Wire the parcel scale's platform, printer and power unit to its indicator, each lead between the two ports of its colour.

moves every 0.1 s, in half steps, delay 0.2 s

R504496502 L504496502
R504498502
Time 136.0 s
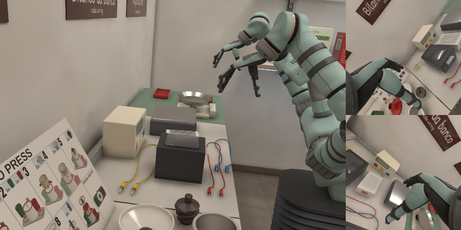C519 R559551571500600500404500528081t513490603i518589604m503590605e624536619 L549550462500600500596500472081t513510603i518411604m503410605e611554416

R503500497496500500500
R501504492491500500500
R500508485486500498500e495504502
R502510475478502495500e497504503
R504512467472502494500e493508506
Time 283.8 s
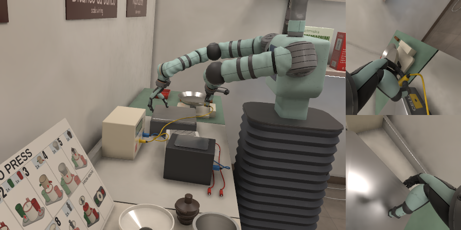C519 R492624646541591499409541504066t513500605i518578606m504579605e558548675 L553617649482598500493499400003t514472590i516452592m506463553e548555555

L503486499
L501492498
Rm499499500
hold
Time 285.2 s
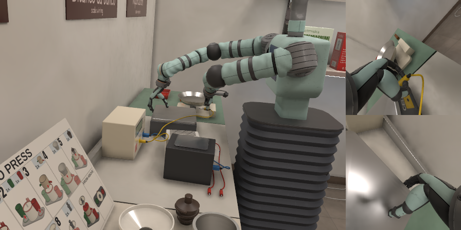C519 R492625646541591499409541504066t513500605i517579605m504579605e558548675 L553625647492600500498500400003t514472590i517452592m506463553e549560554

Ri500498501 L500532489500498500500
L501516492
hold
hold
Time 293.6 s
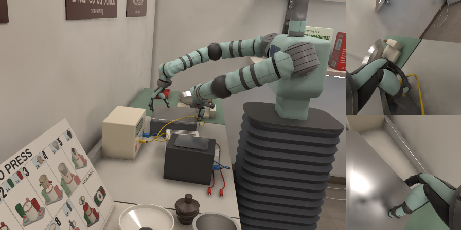C519 R493624646541591499409541504071t513500605i518584604m504584605e559548676 L546637644496600502473500404000t518466589i516453592m506462553e554569555

Rt500496500i499495502m500495501 L485498489t499488492i504518488
R497500497 L493498495t498493495i502512492m500501502
R492494499 L504498500t497503500i500500498m500502506e500492509
R490468498i500496501 L506498501t497511502i499491500m500501506e501492507
R495436502499502502500i500499500m500499500 L504494500t496512503i498489500m500501507e501498503
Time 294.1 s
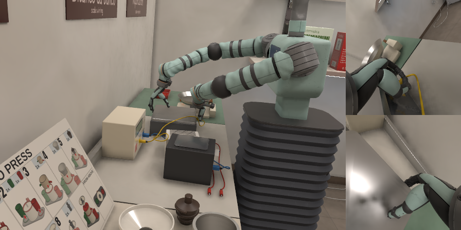C519 R493624646541591499409541503072t512497605i517582605m503582605e558548676 L546638644496600501473500404000t518466589i516453592m506462553e554569555

R512414512496504505500i501503499m500503499e513446541 L507486499t496513503i498489500m499500505
R531404520491506505500e527440558 L513474499t498507501i499496500
R542404529486508507500e545444570 L514460498t500501500
R548410534483510508500 L512446497
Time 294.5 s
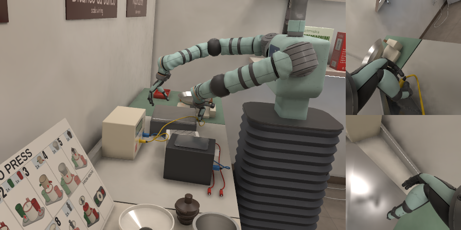C519 R491613647539592497408539504071t512496605i517579606m503579606e559541680 L547637644496600501473500404011t514477591i514443592m506464561e553567555

R547420532483510508500i500501500m500501500 L508430497i500501500
R541430527486510507500 L503418497
R532442521489508506500 L501410498
R526456516490506502500 L501408498
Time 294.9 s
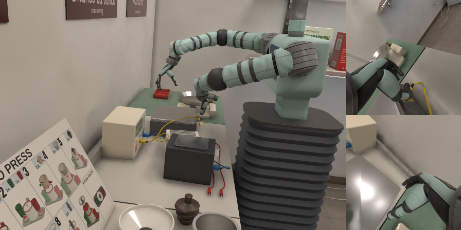C519 R501594654532593484406534507074t512496605i518582605m503582605e572529696 L549625645496600501473500404013t514478591i514443591m505464562e549560553

R514474508 L502416496
L503428497
R503496497500500500500 L501440498
R503498497 L501454498
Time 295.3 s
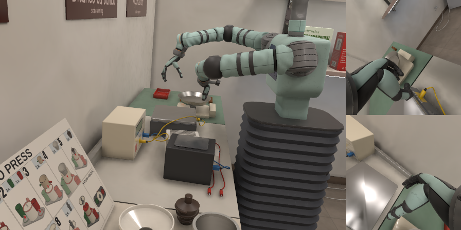C519 R506585658529593477405531509074t512496605i518583605m503583605e580524702 L549606645496600501473500404013t514478591i514443591m505464562e543548550

L503474497
L503490497
hold
hold
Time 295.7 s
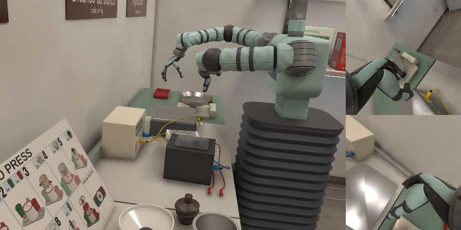C519 R506585658529593477405531509074t512496605i518583605m503583605e580524702 L549597645496600501473500404013t514478591i514443591m505464562e542543550

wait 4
R503494499
hold
hold
hold
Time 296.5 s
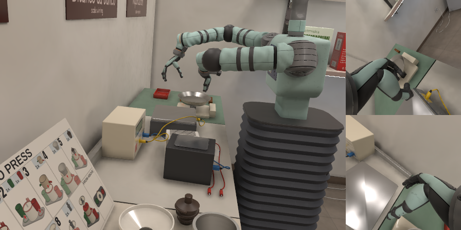C519 R506585658529593477406532509074t512496605i518583605m503583605e580524702 L549597645496600501473500404013t514478591i514443591m505464562e542543550

B497502504
B488510517
B476520534
B466528547
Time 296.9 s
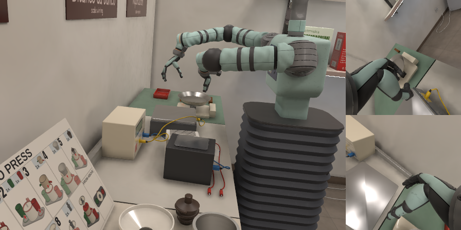C519 R506585656529593477405532508074t512496605i518583605m503583605e580524702 L549597644497600501474500403013t514478591i514443591m505464562e543543549

B461532554
B461532554
B465528548
R494506513 B474521536
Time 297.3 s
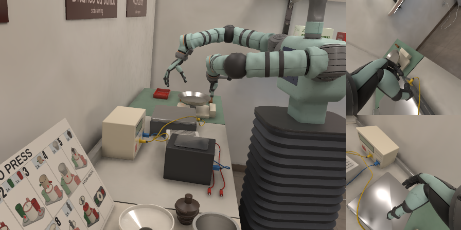C519 R512584622532593482405531494074t512496605i518583605m503583605e577524682 L556596615496600501489501401013t514478591i514443591m505464562e560542525

B487511519
hold
hold
hold
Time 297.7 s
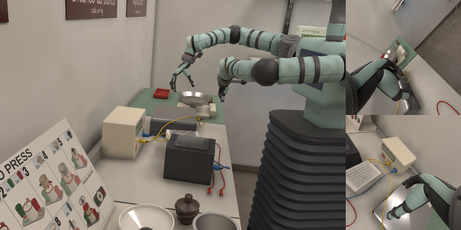C519 R518584603533593485406531485074t512496605i518583605m503583605e577525665 L562596600495600501498501400013t514478591i514443591m505464562e578543508

hold
hold
hold
hold
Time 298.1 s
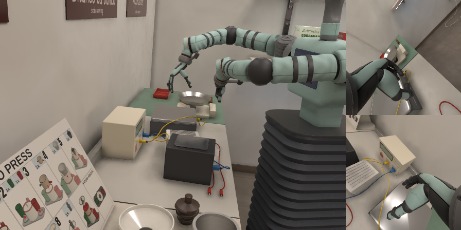C519 R515585604534593484406532485074t512496605i518583605m503583605e577524665 L560597602496600500498500400013t514478591i514443591m505464562e577543508

hold
hold
L501498494500498500500
L503498464499490502500t500499499i500502500
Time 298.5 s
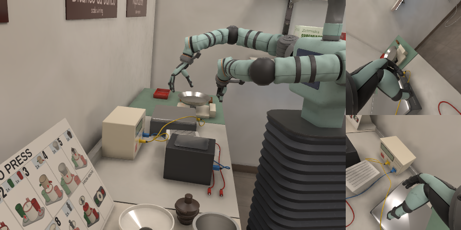C519 R516585604534593484406531485074t512496605i518583605m503583605e577524665 L561597602496600500497500400013t514478591i514443591m505464562e578543508

L504500432498482504500t500493497i501507497m500500499
L502502411496474505500t500498499i500502499m500499500
L501504400494470504500t501492497i502508497m500500498
L498504396494470504500t500503501i499497501m500500501
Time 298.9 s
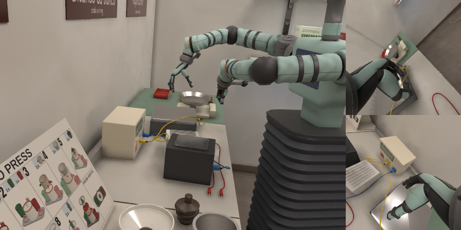C519 R516585604534593484406531485074t512496605i518583605m503583605e577524665 L561597594495600499505500400010t514477590i515445591m505464562e577541500

L499504394495470507500t500503501
L499504394493468506500i499495502
L500504395494468504500
L499506393494468504500
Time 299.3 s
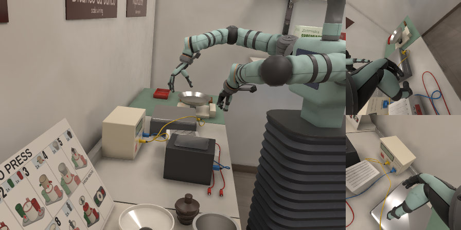C519 R516585604534593484406532485074t512496605i518583605m503583605e577524665 L560599568491599494531497405009t514476590i515445591m505464562e579537480

L499506393494468504500
L499506394493468506500
L497506394493468506500
L499504394494468504500
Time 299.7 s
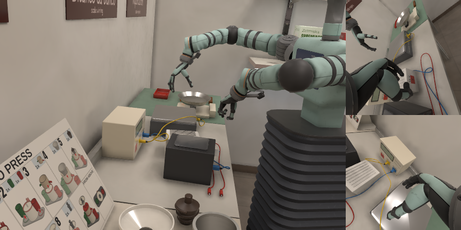C519 R516585604534593484406531485074t512496605i518583605m503583605e577524665 L559600545490599487553495416011t514477590i515444591m505464562e586536462

L499504394494468504500
L498506396493470506500
L498506396493470506500
L498504396495468507500
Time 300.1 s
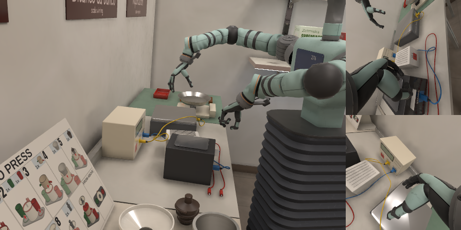C519 R516585604534593484406531485074t512496605i518583605m503583605e577524665 L558602521490598481573494431011t514477590i515444591m505464562e598535447

L499504399495468507500
L498508410494466504500
L499514423494466504500
L497536433493468506500e517516490
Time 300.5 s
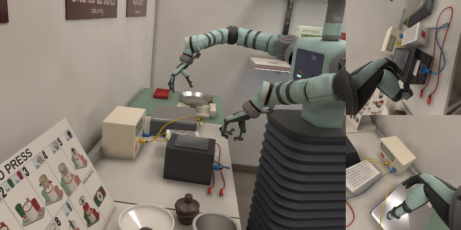C519 R516585604534593484406531485074t512496605i518583605m503583605e577524665 L557604498491596475587496451011t514477590i515444591m505464562e611534436

L497558442493470506500e508532497
L500578465493470506500e493558510
L501588487495470507500e481576522
L503584499496476505500e482574527
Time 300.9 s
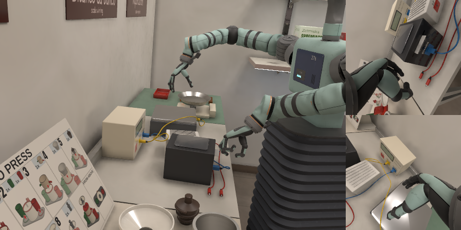C519 R516585604534593484406531485074t512496605i518583605m503583605e577525665 L556614484494595469597498474011t514477590i515444591m505464562e617538433

L503572503497484503500e487562525
L503556503e494544519
L504542502e497530512
L502522501
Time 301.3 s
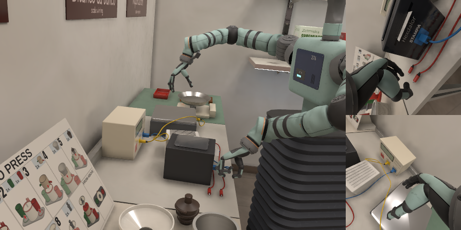C519 R516585604534593484406531485074t512496605i518583605m503583605e577524665 L557632483497594466600500490011t514477590i515444591m505464562e614553438

L502506501
L500500500
hold
hold
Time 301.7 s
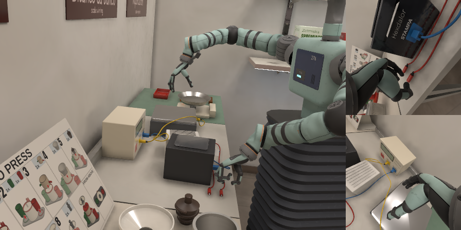C519 R516585604534593484406531485074t512496605i518583605m503583605e577525665 L557637483497594466600500490011t514477590i515444591m505464562e613557440

hold
L493510506502504501500
L484522511502508501500
L487526510
L493526506500504500500
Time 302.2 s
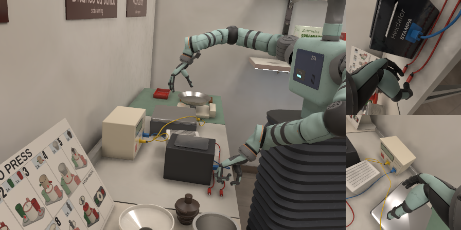C519 R516585604534593484406531485074t512496605i518583605m503583605e577525665 L556638484496594466599500489011t514477590i515444591m505464562e613558440

L499522502
L502516501
L503508499
hold
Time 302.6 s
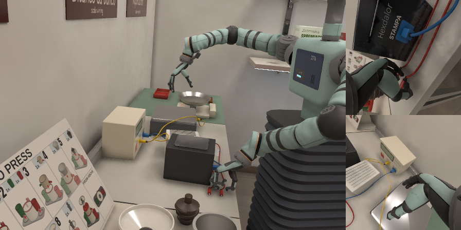C519 R516585604534593484406532485074t512496605i518583605m503583605e577525665 L553644485495594467599500485011t514477590i515444591m505464562e612562443

hold
Lt500495500i500504500
hold
Li500504500
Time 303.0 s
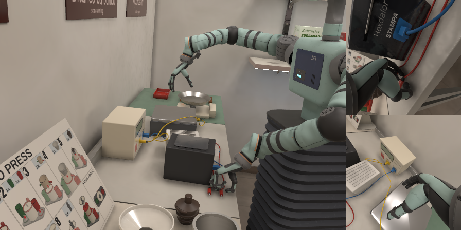C519 R516585604534593484406531485074t512496605i518583605m503583605e577525665 L553646485495594467599500485011t514477590i515444591m505464562e612562443

Li500504500
Li500504500
Lt500499500i500504500
Li500504501
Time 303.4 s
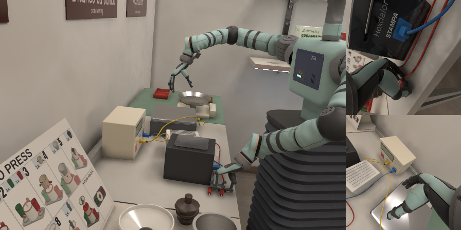C519 R516585604534593484406531485074t512496605i518583605m503583605e577525665 L553646485495594467599500485004t514472590i515448591m505464562e612562443

Lt500497500i500504501
Li500504500
Lt500496500i500505500
Li500503500
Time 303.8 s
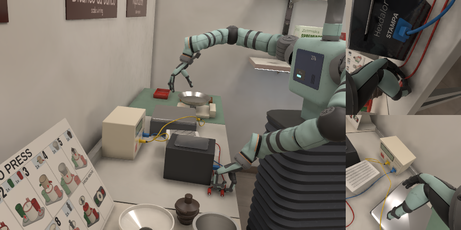C519 R516585604534593484406531485074t512496605i518583605m503583605e577525665 L553646485495594467599500485000t514471590i515452592m505464562e612562443

Lt500498499i500503499
Lt501495497i501506497m500500498
Lt501492495i502509495m500500497
L502496501
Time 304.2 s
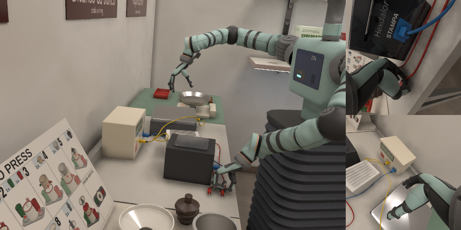C519 R516585604534593484406531485074t512496605i518583605m503583605e577525665 L553645485495594467599500485000t514469591i515453592m505464562e612562443

L502490501m500500497
L502482501t501494497i500506497
L503472499t501496498i499504498m500500497
L501466498t501497499i499503499e496478494
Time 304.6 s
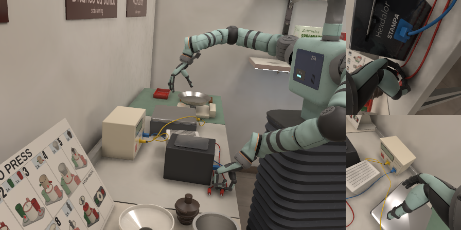C519 R516585604534593484406532485074t512496605i518583605m503583605e577525665 L554645485495594467599500485000t515468590i518455591m505464558e612562443

L500464500m500500497e493476495
L502472501e495484496
L503486499m500499498
hold
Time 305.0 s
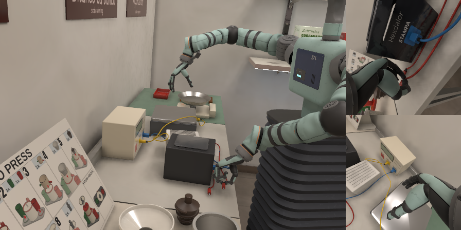C519 R516585604534593484406531485074t512496605i518583605m503583605e577524665 L554638485495594467599500485000t515469590i516454592m505464555e611558441

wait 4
L502498501
hold
hold
L526492501498504499500
L555484500496512498500
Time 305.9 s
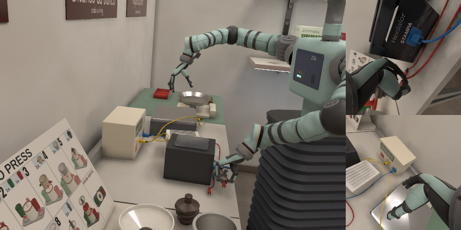C519 R516585604534593484406531485074t512496605i518583605m503583605e577525665 L553637485495594467599500485000t515469590i516454592m505463554e611557441

L572476501495516498500t501495498i501504498
L576470505493518495500i501505497e528476477
L558456517492524494500t501494497i501506497m500499499e512466483
L536444531492528494500t501493496i501507496e494462493
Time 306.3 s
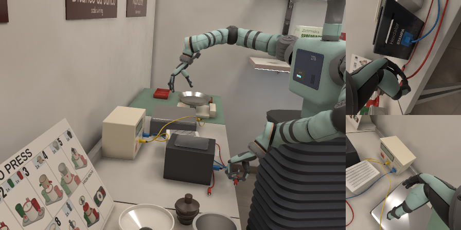C519 R516585604534593484406532485074t512496605i518583605m503583605e577525665 L566634485493593464597498476000t515469590i516454592m505463554e616555437

L517438547492530492500t501492496i501508496
L501438557491528491500t501491496i501508495
L493446565490528493500
L490454568490530493500t501493497i500507496
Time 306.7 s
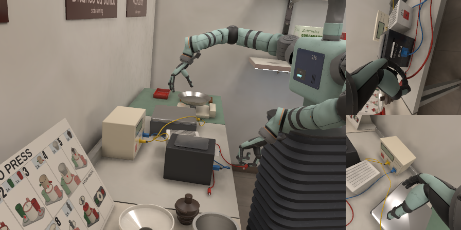C519 R516585604534593484406532485074t512496605i518583605m503583605e577524665 L572621493490591460590491456000t515469590i517455592m505462553e616547435

L486460572492530492500t501496498i498504498
L482462575492530492500e435480552
L477460573492530494500e436470555
L472456568492530494500m500500501
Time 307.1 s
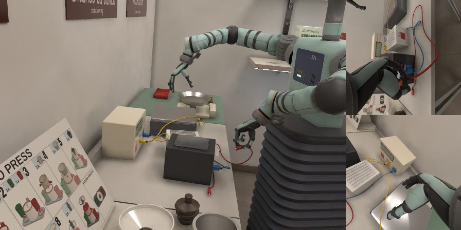C519 R516585604534593484406532485074t512496605i518583605m503583605e577524665 L569613507486589457579484440000t514468590i518455592m505462553e604544442

L463448558493524495500
L457444547495516496500
L452442534497514497500
L447440525499512497500
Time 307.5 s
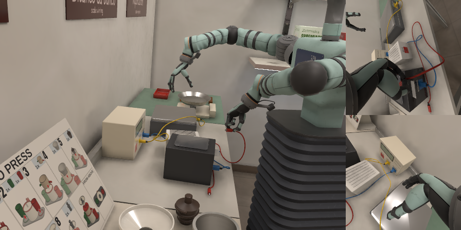C519 R516585604534593484406531485074t512496605i518583605m503583605e577524665 L561602523480587455562475425000t514469590i516455592m505462554e592536454

L450442519498510499500
L456446516498510499500t501494498i501505497
L462454512498508499500t501493497i501506496m500500499
L470464509498506499500i501507496
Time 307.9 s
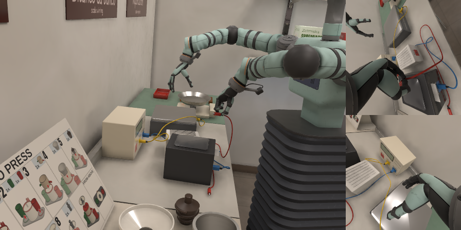C519 R516585604534593484406531485074t512496605i518583605m503583605e577524665 L549590529478586455554472421000t514469590i516455592m505462554e588527460

L485478504t502492496
L498492499
Lt501495498i501505498
Lt501496498i501504498
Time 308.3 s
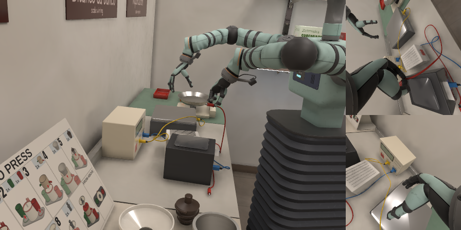C519 R516585604534593484406531485074t512496605i518583605m503583605e577524665 L543584531477586454551471419000t514469590i516455592m505462553e586522463

Lm500500501
hold
hold
L503498497
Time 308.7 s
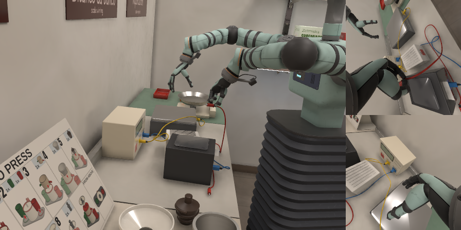C519 R516585604534593484406531485074t512496605i518583605m503583605e577524665 L544584531476586455551471419000t514469591i516455592m505462553e586522463

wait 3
L501498498 B504500496
B514500483
B528499465
B540498452
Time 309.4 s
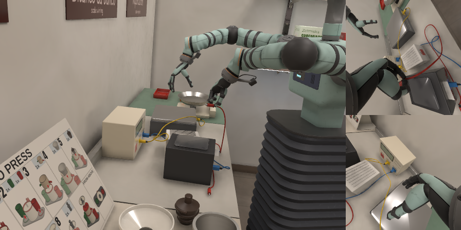C519 R516585604534593484406531486074t512496605i518583605m503583605e577524666 L544584530476586455551471419000t514469591i516455592m505462554e585522463

B547497445
B547497443
B542498449
B531498462
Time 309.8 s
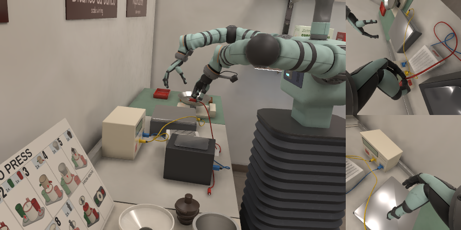C519 R507584621531593480405531499074t512496605i518583605m503583605e575525674 L524584545470586458539471413000t514469591i516455592m505462554e557523472

B517499479
hold
hold
L505496493
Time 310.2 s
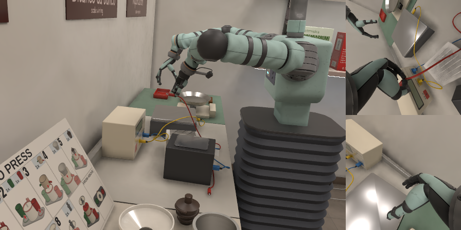C519 R500586638529593476406532510074t512496605i518583605m503583605e577524682 L507584560466586462529471409000t514469591i516455592m505462554e533522483

hold
hold
hold
hold
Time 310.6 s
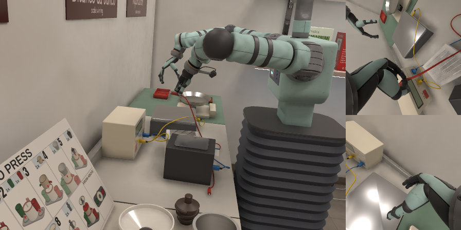C519 R503584637528593476405531510074t512496605i518583605m503583605e576524681 L510583559465586462529471409000t514469591i516455592m505462554e533522483

hold
hold
hold
hold
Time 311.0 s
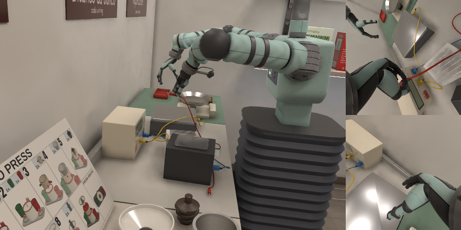C519 R501585638529593476406532510074t512496605i518583605m503583605e576524682 L509584560466586462529471409000t514469591i516455592m505462554e533522483

hold
L475492478498508495500
L450486456497518488500
L436484441496524485500t501495498
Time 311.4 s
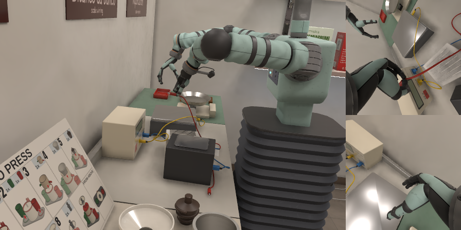C519 R501585638528593476406532510074t512496605i518583605m503583605e576525681 L509584560466586462529471409000t514469591i516455592m505462554e533522483

L429488438497526483500t502494497i501506496
L435512449496524485500t502493497m500500499
L449542467496520489500t502492496i501507495
L473570492496512494500i501508495
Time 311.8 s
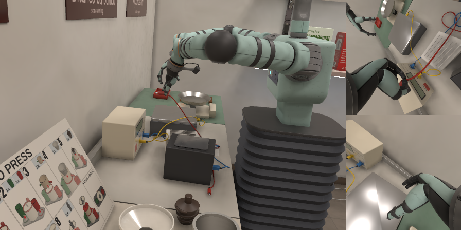C519 R502585638528593476406531510074t512496605i518583605m503583605e576524682 L497582550469588464513466407000t514469591i516455592m505462554e536523475

L494588513t502491495i502509495
L505586518
L510574517
L509558515
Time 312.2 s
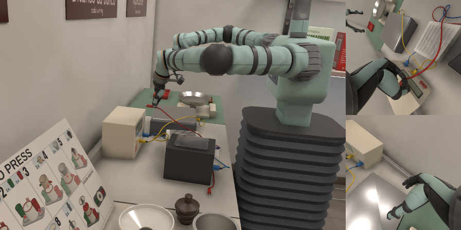C519 R501585638528593476406532510074t512496605i518583605m503583605e576524682 L488597546472590466499464407000t514469590i516455592m505462553e534534478

L507542510
L504522506t502492496i502507495
L504506502t501495498i501505497
L503500499t501496498i500504498
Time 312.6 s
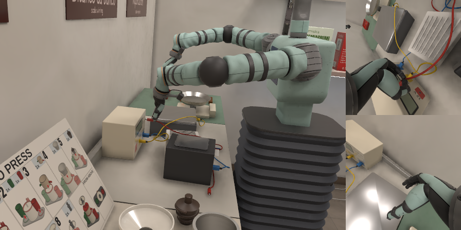C519 R502585638528593476406531510074t512496605i518583605m503583605e576524682 L489611549472589465499463407000t514469590i516455592m505462553e534542482

Lm500500501
hold
hold
hold
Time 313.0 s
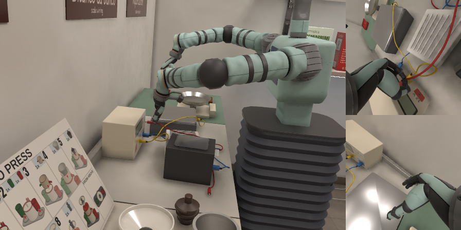C519 R501585638528593476406531510074t512496605i518583605m503583605e576524682 L489612550471589465499464407000t514469590i516455592m505462553e534543483

hold
L500494500
hold
L503496499
hold
